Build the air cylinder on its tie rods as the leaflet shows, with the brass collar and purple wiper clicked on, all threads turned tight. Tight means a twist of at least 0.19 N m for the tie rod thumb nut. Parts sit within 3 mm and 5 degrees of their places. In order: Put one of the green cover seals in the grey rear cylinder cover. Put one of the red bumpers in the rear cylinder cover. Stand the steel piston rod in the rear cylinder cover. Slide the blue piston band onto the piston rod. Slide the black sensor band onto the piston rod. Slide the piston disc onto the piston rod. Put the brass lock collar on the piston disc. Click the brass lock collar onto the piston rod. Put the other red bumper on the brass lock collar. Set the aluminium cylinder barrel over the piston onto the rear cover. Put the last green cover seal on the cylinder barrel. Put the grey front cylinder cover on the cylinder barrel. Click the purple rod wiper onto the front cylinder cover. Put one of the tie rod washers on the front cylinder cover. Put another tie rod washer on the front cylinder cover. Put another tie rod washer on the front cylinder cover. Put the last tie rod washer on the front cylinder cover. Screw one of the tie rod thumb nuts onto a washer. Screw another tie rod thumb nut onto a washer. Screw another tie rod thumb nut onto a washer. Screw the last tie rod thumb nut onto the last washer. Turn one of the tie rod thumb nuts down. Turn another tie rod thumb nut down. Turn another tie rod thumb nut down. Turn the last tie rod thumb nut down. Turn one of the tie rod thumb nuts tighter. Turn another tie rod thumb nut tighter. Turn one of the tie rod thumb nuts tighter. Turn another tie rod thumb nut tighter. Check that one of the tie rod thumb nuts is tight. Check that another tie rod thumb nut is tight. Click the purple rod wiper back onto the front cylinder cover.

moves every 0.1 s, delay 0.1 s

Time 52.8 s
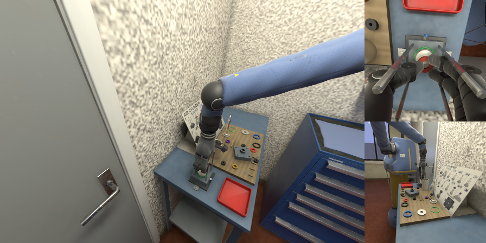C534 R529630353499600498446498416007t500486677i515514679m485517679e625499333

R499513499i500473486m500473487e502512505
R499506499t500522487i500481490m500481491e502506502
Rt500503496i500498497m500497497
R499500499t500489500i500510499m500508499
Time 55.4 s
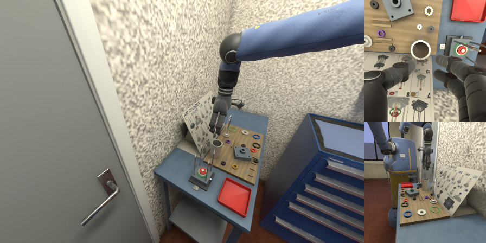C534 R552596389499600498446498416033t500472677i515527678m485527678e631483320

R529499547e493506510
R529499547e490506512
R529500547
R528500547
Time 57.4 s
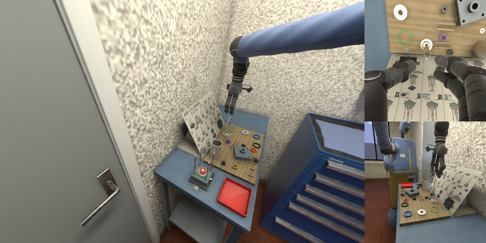C534 R580599434500600500446500416033t500472677i515527678m485527678e619490332

R499524499
R499523499
R499518499
R499511499
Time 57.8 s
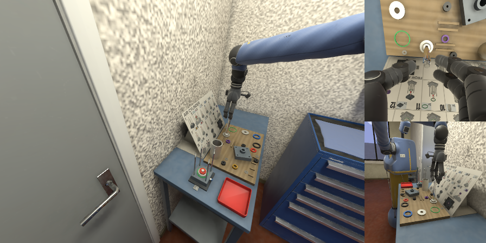C534 R580608433500600500446500416033t500472677i515527678m485527678e620494333

hold
R498500499
hold
Rt500505500i500494500m500494500
hold
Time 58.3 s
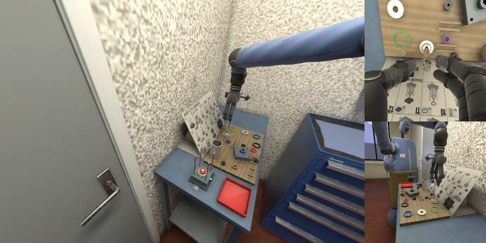C534 R580610434500600500446500416033t500472677i515527678m485527678e621496334

Rt500505500i500494500m500494500
Rt500505500i500494500m500494500
Rt500505500i500494500m500494500
Rt500505500i500494500m500494500
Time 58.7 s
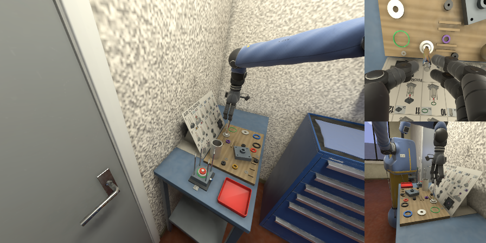C534 R580610434500600500446500416019t500478677i515520678m485520678e621496334

Rt500505500i500499499m500494499
Rt500505500m500494499
Rt500505500m500494500
Rt500501500
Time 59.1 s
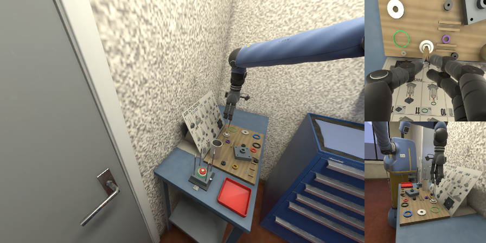C534 R580610434500600500446500416008t500485677i515518678m485512678e621496334

Rt500501500m500499500
Rt500505497i500495498m500498498
Rt500511495i500491497m500494496
Rt500515494i500488496m500491496
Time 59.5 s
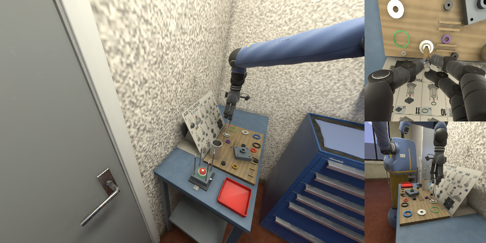C534 R580610434500600500446500416004t500487676i515518678m485508677e621496334

Rt500512495m500493497
Ri500487495
Rt500511495i500486495
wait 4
R499497498
hold
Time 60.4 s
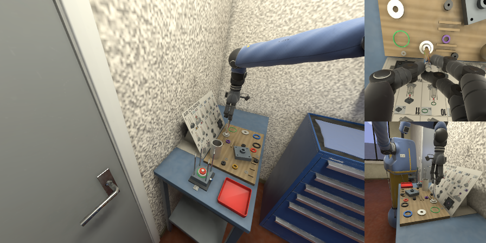C534 R580610434500600500446500416000t500489675i515518678m485503675e621496334

hold
hold
R499493499
R498486498
R493474490
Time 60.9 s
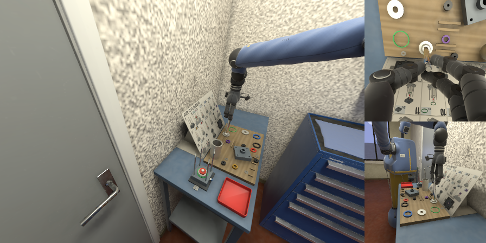C534 R580609433500600500446500416000t500489675i515518678m485503675e621495333

R487466480e500481489
R480463470e503478485
R475466463e506480484
R473470460e507482484
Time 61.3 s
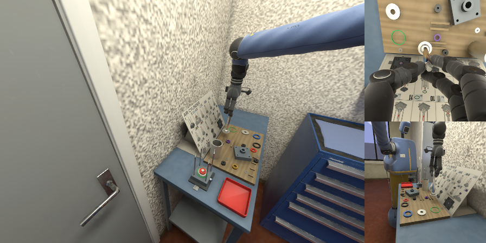C534 R574596424500600501446501416000t500489675i515518678m485503675e624485326

R473472459e501475482
R472473459e496470480
R471472458e497474481
R470473457e501482483
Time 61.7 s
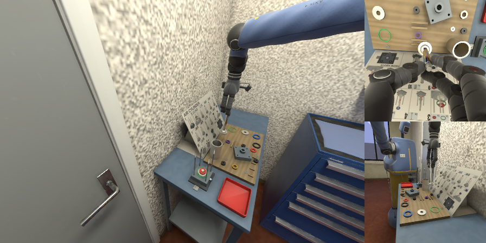C534 R564586410501600501446502416000t500489675i515518678m485503675e625476319

R471474458e502485485
R472475458t500510496i500485494e500484484
R471475457e492474479
R470476457e491473478
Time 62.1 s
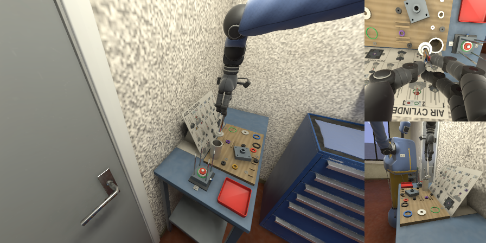C534 R553576392501600501446502416000t500489675i515518678m485503675e625468311

R470476456e494479482
R470478456e498487486
R470479457e499489487
R470482457e498490489
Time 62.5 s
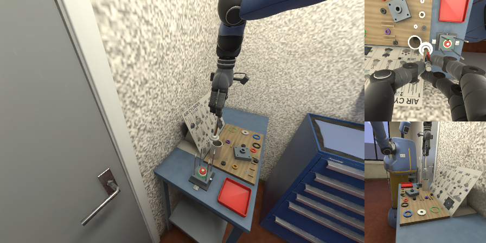C534 R540565372501600502446502416000t500489676i515518678m485503675e623456301

R471486457e498492491
R476495465e499497497
R483502476e500502502
R490503488e501503504
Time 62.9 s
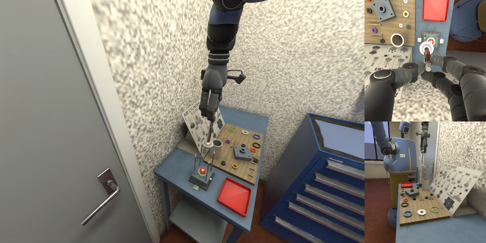C534 R529561357501600501446502416000t500489676i515518678m485503675e621454298

Re502503503
hold
hold
hold
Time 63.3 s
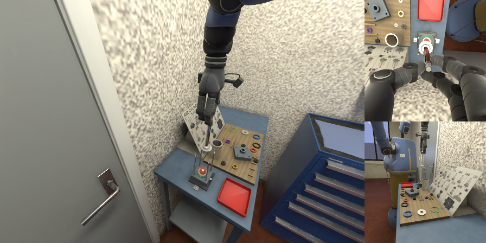C534 R528562355500600501446501416000t500489676i515518678m485503675e621454298

hold
R498499499
hold
R498499499
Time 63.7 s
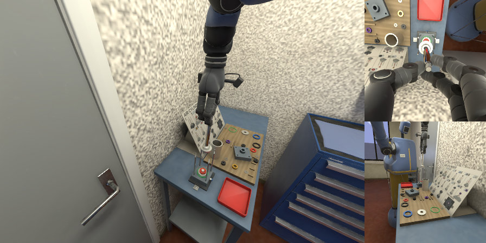C534 R528562355500600500446500416000t500489676i515518678m485503675e621454299

hold
hold
hold
R498509498
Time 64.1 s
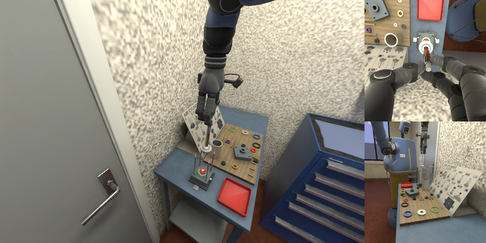C534 R528563355500600500446500416000t500489676i515518678m485503675e621454299

R498521498
R498530499i500484494m500497499e504514515
R499532499e503515515
R499533498e504517516
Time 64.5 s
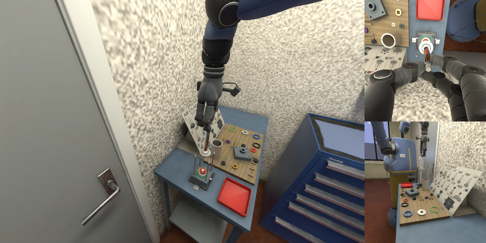C534 R527571355500600500446500416000t500489676i515518678m485502675e622458303

R498533498e504518517
R498533499e503518518
R498532500e502517517
R499527499e503516514
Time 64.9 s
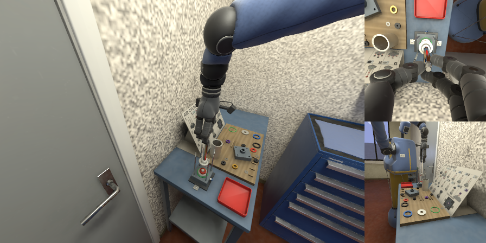C534 R527588354500600500446500416000t500489676i515518678m485502675e621466312

R499521498e503513511
R499514499e503510508
R499509499e503507505
Re503504502
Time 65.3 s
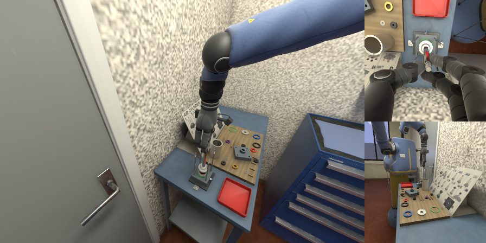C534 R527596354500600500446500416000t500489676i515518678m485502675e621470315

hold
hold
R499498499500499500500
hold
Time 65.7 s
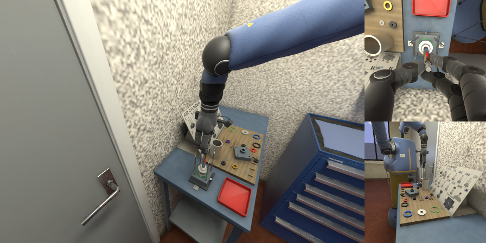C534 R527597354500600500446500416000t500489676i515518678m485502675e622470316

R498499499500500500500
R498500499
R499501499
R499501499
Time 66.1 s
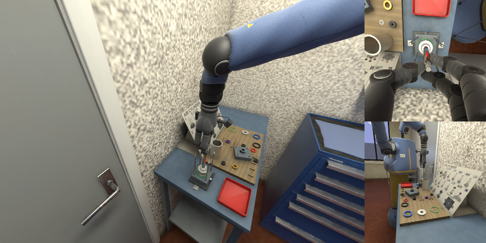C534 R527598354500600500446500416000t500489676i515518678m485502675e622471316

R499502499
R499502499
R499502499
R498502499
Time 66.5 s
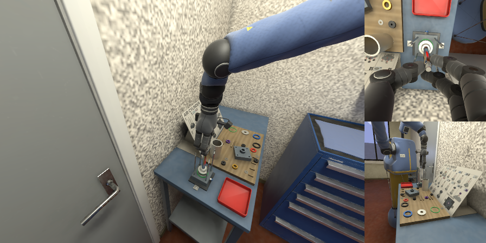C534 R528599354500600500446500416000t500489676i515518678m485502675e622472317

hold
hold
hold
R499500499t500507497i500487495
Rt500502499i500496499m500499500
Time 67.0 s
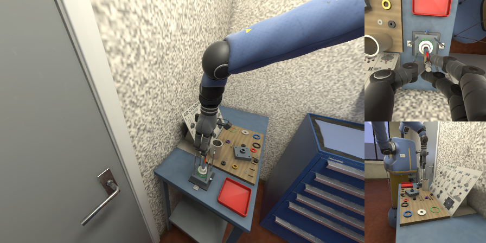C534 R527600354500600500446500416000t500489676i515518678m485502675e622472318

Rt500499500i500501500m500501500
Rt500498500i500502500m500502500
Rt500497500i500503500m500504500
Rt500496500i500504500m500505500
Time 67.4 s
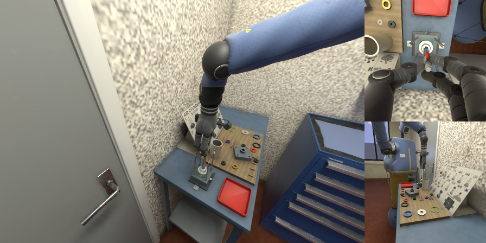C534 R527600354500600500446500416003t500487676i515520678m485503675e622472318

Rt500488500i500509500m500516502
Rt500490500i500506500m500516503
Ri500501500m500513502
Ri500497500m500507501
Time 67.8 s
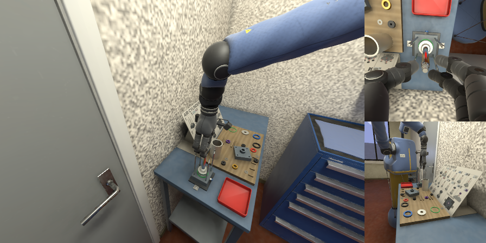C534 R527600354500600500446500416026t500475676i515527678m485520677e622472318

hold
Rm500502501
hold
hold
R499486499
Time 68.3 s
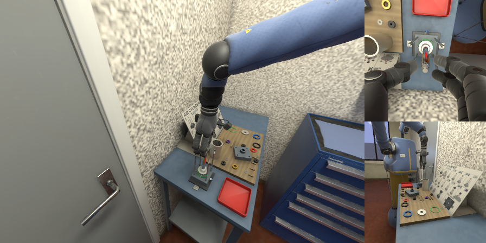C534 R527600354500600500446500416027t500475676i515524678m485524678e622472318

R500472500e504486486
R508465505e508484480
R518469512t500495500i500504500m500504500e513489480
R530483521t500488500i500512500m500512500e519500485
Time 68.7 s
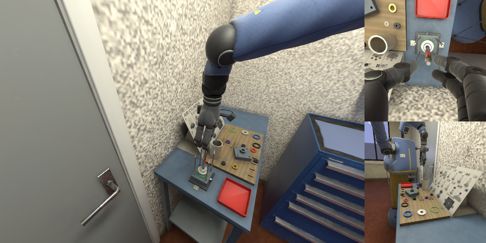C534 R532588357500600501446500416028t500474676i515525678m485524678e625466310

R539498528i500511500e522508491
R542508531e521512495
R542510531500499500500e519512496
R541511529
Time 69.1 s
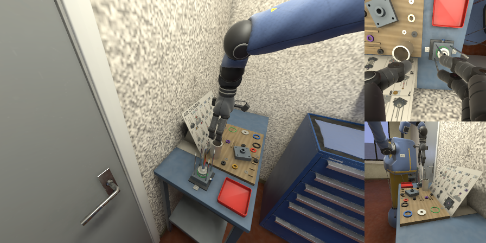C534 R547590368499600500447499415049t500463676i515535678m485535678e632469307

R542511528
R542513528
R541514529e511513502
R540515530e508512503
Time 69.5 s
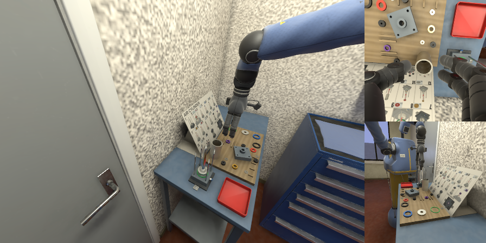C534 R565595380499600499447498415050t500463676i515535678m485536678e639475306

R540514530
R541515529500499499500
R541516529
R540517529e511523509
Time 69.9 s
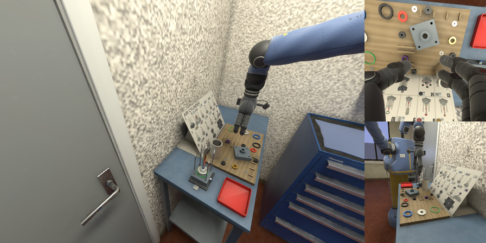C534 R583602393499600498448498415050t500463676i515535678m485536678e643480307

R540517529e514529510
R540518528
R540518528
R539518528
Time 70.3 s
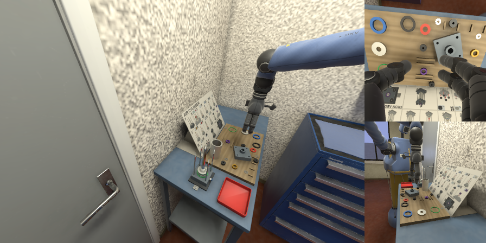C534 R603611407499600498448497415050t500463676i515535678m485536678e647491312

R539519529501499499500
R539520529e503530516
R538522528e503533517
R537524527e499529517
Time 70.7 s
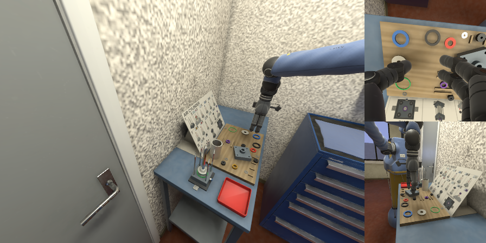C534 R618619417498600498449497414050t500463676i515535678m485536678e648498316

R534525525e494524518
R525523519e495523516
R515519512e499524512
R506511505
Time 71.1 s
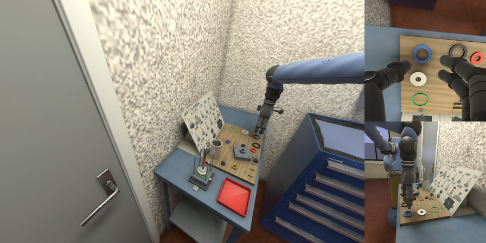C534 R631630426499600498449497414050t500463676i515535678m485536678e646509322

hold
hold
hold
R498498500500499500500
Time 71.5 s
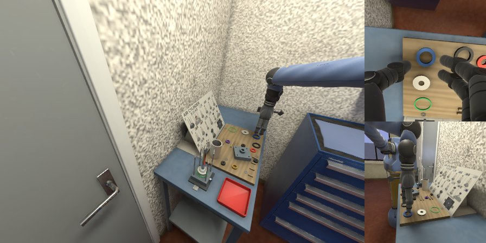C534 R633632427499600499449499414050t500463676i515535678m485536678e647512323

hold
R499503499500500500500
R500510498
R500517498
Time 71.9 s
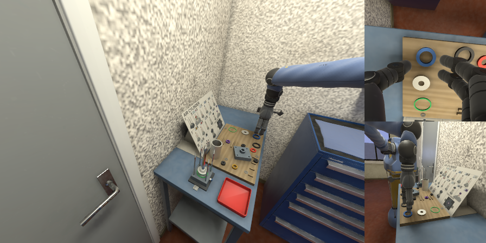C534 R633634427499600498449498414050t500463676i515535678m485536678e647512324

R499520499
R499518499e504523505
R499512499e505522503
R499505498e503516503
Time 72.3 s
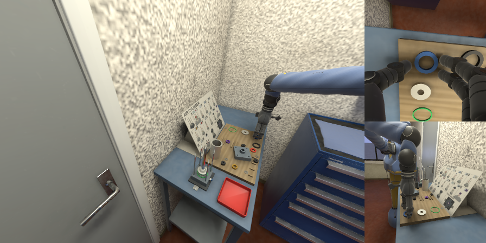C534 R633642427499600498449498414050t500463676i515535678m485536678e648518325

Re500508503
hold
R499498499
Rt500508501i500491500m500491500
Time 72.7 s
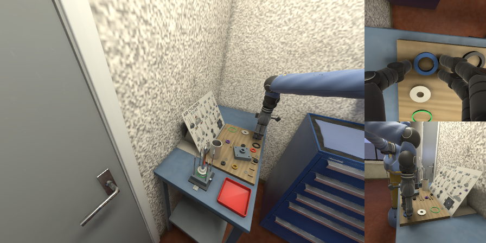C534 R633643427499600498449498414050t500463676i515535678m485536678e650521325

Rt500511501i500488500m500487500
Rt500512500i500488500m500487500
Rt500513500i500487500m500487500
Rt500505499i500497499m500496499
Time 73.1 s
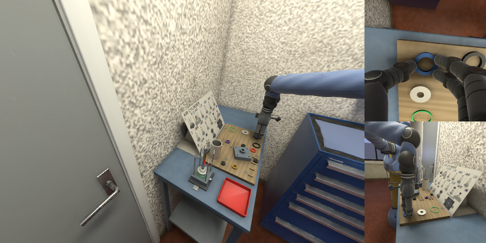C534 R633643427499600498449498414028t500474677i515525679m485524679e650521325

Rt500504498i500496498m500496498
Rt500504497m500497497
Rt500505498i500496498m500496498
Rt500506498i500495498m500495498
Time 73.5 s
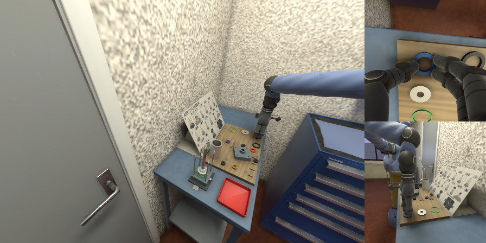C534 R633643427499600499449498414024t500477676i515523678m485523678e650521325

hold
Rt500507497i500494498m500494498
hold
Rt500509497i500493498m500493498
Ri500492497m500492497
Rt500510496i500491497m500491497
R499494499
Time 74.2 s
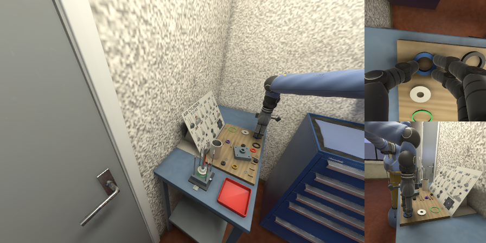C534 R633643427499600499449498414024t500477676i515523678m485523678e650521325

R497488498t500512496i500490497m500490497
R489478492
R479472485t500510496i500492497m500492497
R469470478
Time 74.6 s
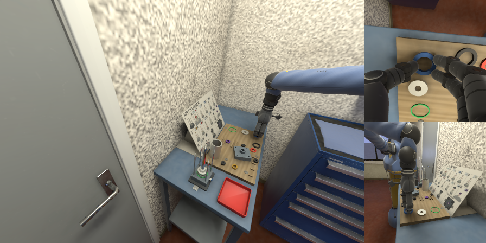C534 R630637425499600499449498414024t500476676i515523678m485523678e650518323

R463472473t500511496
R460475471t500513496i500490497m500490497e504485489
R459476471499501501500t500514495i500489496m500489496e502486491
R458475471t500515494i500488496m500488496e501487493
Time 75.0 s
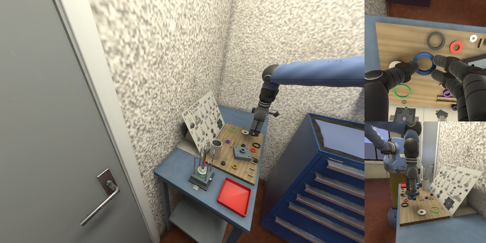C534 R615626414500600499449499414024t500476676i515523678m485523678e653511317

R459475471e500488494
R459475471e495479494
R459476470e490473494
R458476470e491477495
